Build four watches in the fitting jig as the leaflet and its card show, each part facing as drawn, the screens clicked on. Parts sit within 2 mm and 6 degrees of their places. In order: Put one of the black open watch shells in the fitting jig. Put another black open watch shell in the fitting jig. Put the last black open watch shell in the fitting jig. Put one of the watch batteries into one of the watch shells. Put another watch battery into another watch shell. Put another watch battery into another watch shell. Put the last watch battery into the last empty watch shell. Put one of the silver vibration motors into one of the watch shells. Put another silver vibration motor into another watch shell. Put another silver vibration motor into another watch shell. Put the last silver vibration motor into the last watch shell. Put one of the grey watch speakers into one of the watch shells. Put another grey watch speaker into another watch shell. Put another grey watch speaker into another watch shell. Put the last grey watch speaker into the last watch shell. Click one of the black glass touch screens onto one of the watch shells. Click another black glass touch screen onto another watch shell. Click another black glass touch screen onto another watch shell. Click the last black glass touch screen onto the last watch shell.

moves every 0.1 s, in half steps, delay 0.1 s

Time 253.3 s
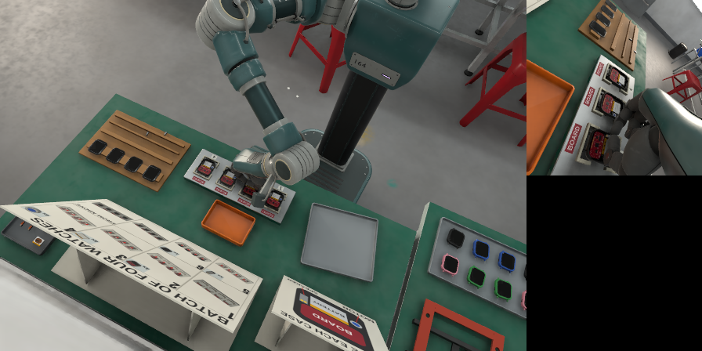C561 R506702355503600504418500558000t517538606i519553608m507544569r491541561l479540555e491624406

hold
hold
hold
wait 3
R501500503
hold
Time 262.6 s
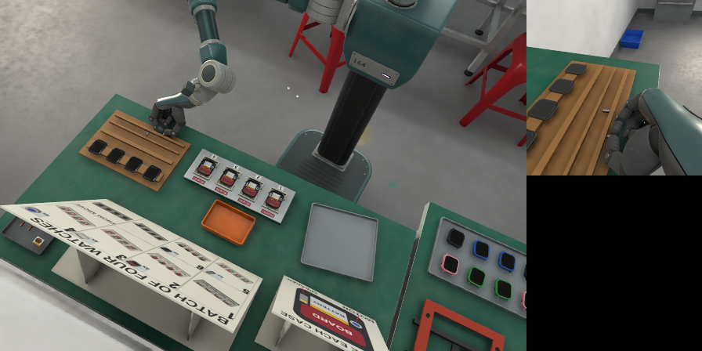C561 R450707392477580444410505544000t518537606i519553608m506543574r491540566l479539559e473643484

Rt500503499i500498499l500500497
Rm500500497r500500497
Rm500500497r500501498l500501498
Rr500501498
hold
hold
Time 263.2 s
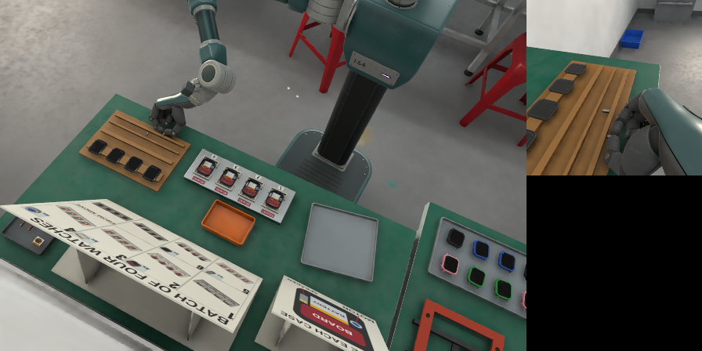C561 R450707392477580444410505544000t518537606i519553608m506543569r490541561l478540555e473643484

R502496501
R502492501
R503484499
R504480499
R508476496508500496500
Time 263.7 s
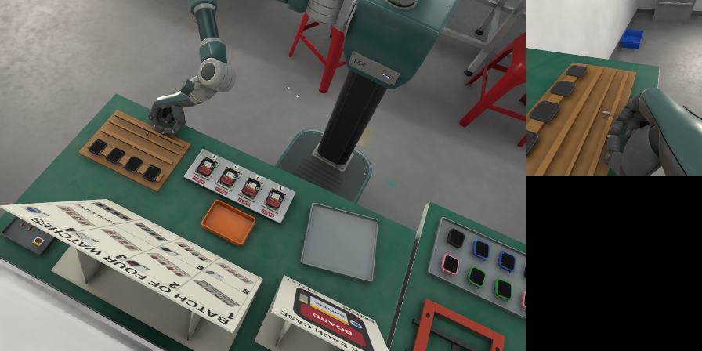C561 R450705392477580444410505544000t518537606i519553608m506543569r490541561l478540555e473643485

R514474490514502494500
R528472477519504493500
R544474466519504491500
R560480456519504491500
R570488449519504491500e490470396
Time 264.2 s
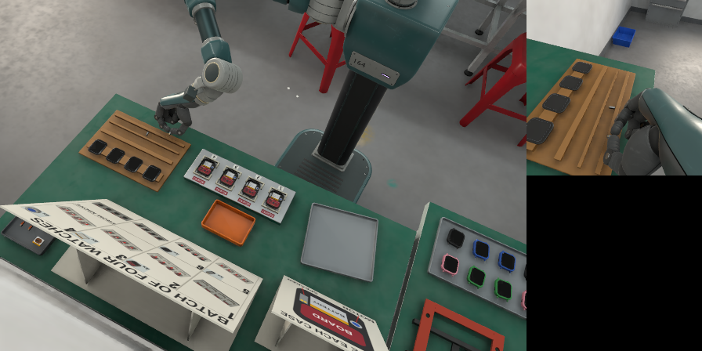C561 R457699387481588457412504547000t517538606i519553608m506543569r490541561l478540555e471639475

R573496447522504490500e496472392
R568498450522504490500e503478396
R562500454520504489500e511480405
R557498457520504489500e515484412
R552498462520504489500
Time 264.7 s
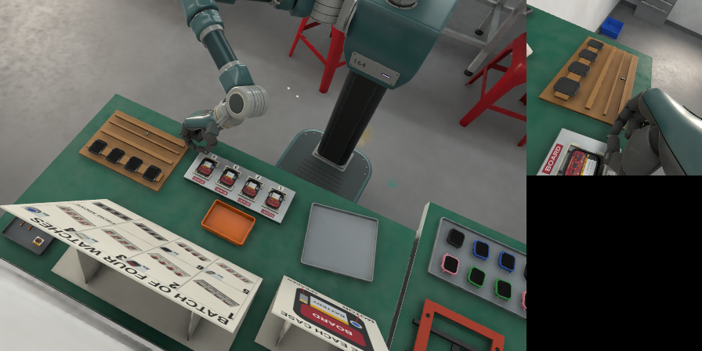C561 R475699374488596475414502551000t517538606i519553608m506543569r490541561l478540555e471632447

R549500465520502489500
R544502467518502489500e523488434
R541502471518504489500e525480439
R535500475520504489500e529476440
R530502478520504489500e529476446
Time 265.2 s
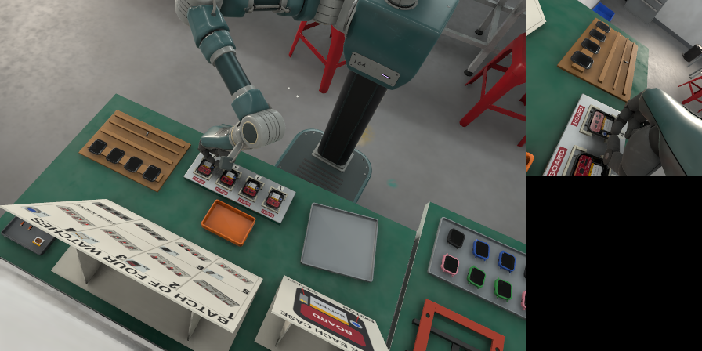C561 R486699366497600494416501555000t517538606i519553608m506543569r490541561l478540555e477629428

R524504482513502492500e523488459
R521504488508502494500
R515502492505500497500
R511502493
R508500496500500500500
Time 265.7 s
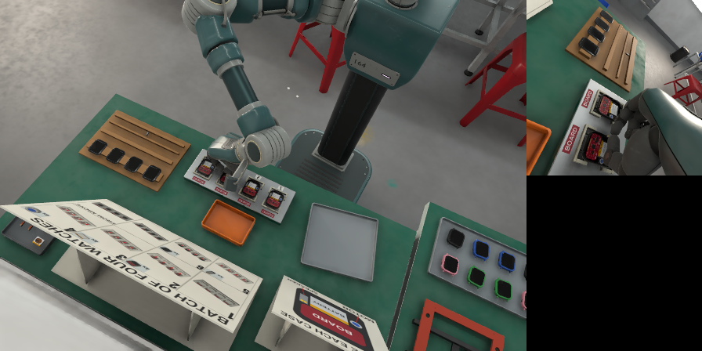C561 R492700362502600504417500556000t517538606i519553608m506543569r490541561l478540555e483626418

hold
hold
hold
R502500501
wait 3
R502500501
R502502501500502500500
R502504501
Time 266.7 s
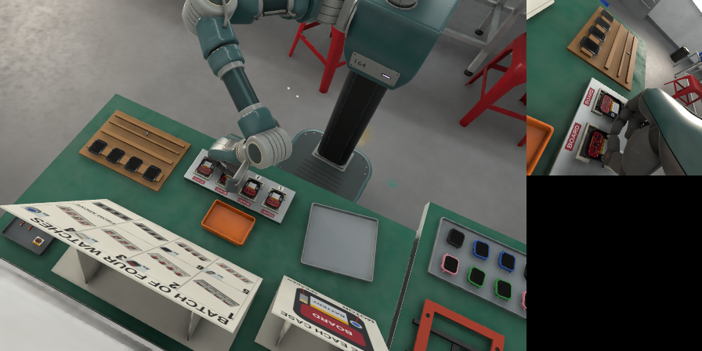C561 R492700362503600504417500556000t517538606i519553608m506543569r490541561l478540555e483626417

R504504501
R502502501
R499500502
hold
R499500504
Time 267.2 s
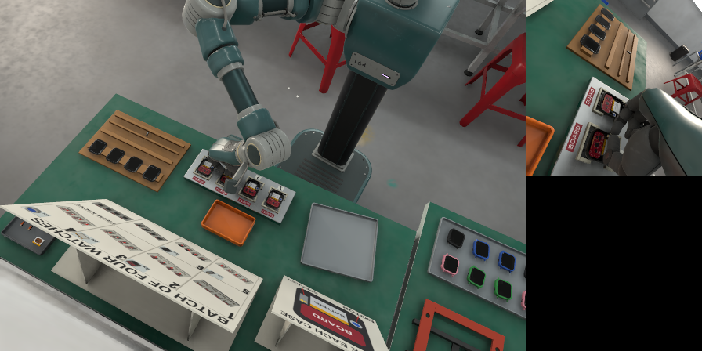C561 R492701362503600504418500557000t517538606i519553608m506543569r490541561l478540555e483627417

hold
hold
R502500501
R502502501
R503504499
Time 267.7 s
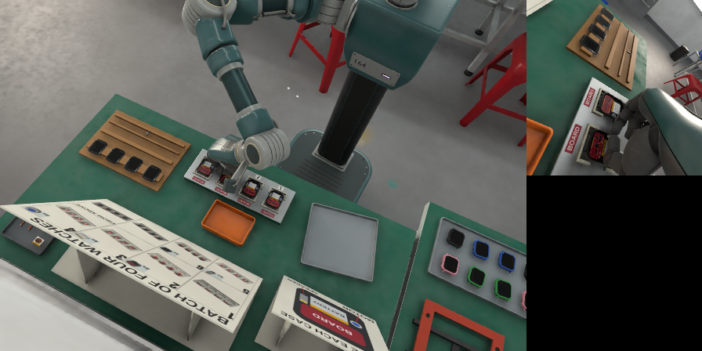C561 R491702362503600504418500557000t517537606i519553608m506543569r490541561l478540555e483627417

hold
hold
hold
hold
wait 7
Rt500501500i500499499
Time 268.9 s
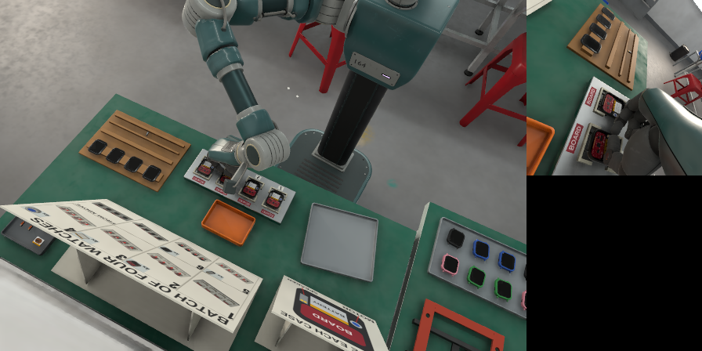C561 R491702362503600504418500557000t517538606i519553608m506543569r490541561l478540555e483627417

Rt500499500i500499500
R502496501i500501500
R502494501t500499500i500502500
R503486503499496502500t500499500i500503500m500500501r500500501
R506476508494490505500t500496500i499507500m500500502r500500502l500500502
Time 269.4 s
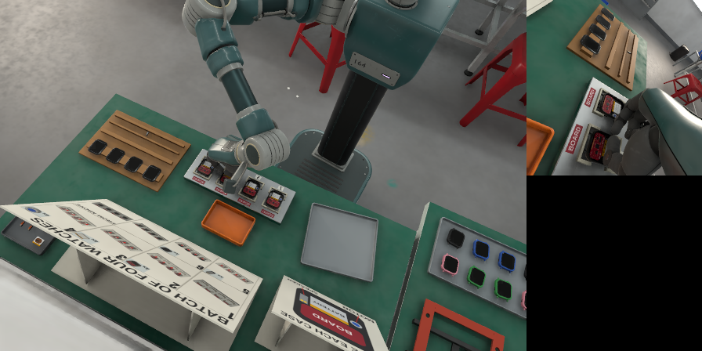C561 R491701362503600504418500557000t517537606i519554608m506543569r490541561l478540555e483627417

R506476508492490506500t500497500m500500502
R505488506495494503500m500500502r500500502
Rm500500502r500500502l500500502
Rm500500502r500500502
Rm500500502
